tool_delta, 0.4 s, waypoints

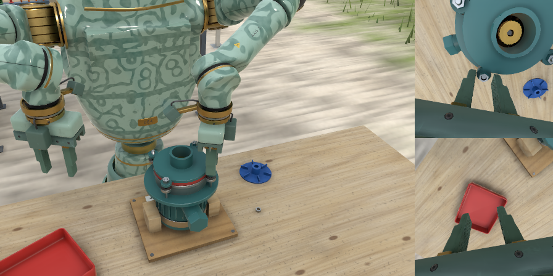R -269 478 554, -1 100 1, 99 1 -15, 42. L 29 516 622, 1 100 -1, 14 1 99, 26. Base. Camera 720, 2 58 81, 100 -4 0

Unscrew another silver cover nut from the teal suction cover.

L501500501500500524500 B500500500
